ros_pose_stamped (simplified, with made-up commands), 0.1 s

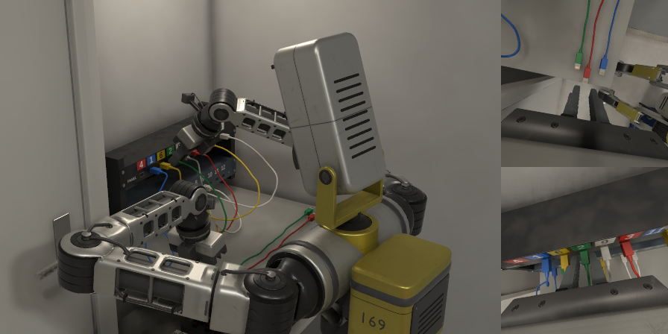R 637 -185 207, 64 8 -76, 12 -99 0, 20. L 365 22 68, 4 -24 -97, -99 -12 -1, 18. Base. Camera -525 983 832, 58 -73 -37, -78 -63 0
right_pose: {position: {x: 0.6373, y: -0.1850, z: 0.2073}, orientation: {x: -0.937, y: -0.058, z: -0.345, w: 0.020}}
right_gripper: {position: 0.0197}
left_pose: {position: {x: 0.3653, y: 0.0217, z: 0.0678}, orientation: {x: 0.741, y: -0.661, z: 0.096, w: 0.077}}
left_gripper: {position: 0.0184}
base: {forward: 0.0000, left: 0.0000, turn_left: 0.000}

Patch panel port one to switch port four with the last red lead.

right_pose: {position: {x: 0.6271, y: -0.1867, z: 0.2183}, orientation: {x: -0.935, y: -0.058, z: -0.349, w: 0.021}}
right_gripper: {position: 0.0277}
left_pose: {position: {x: 0.3650, y: 0.0216, z: 0.0680}, orientation: {x: 0.740, y: -0.661, z: 0.096, w: 0.077}}
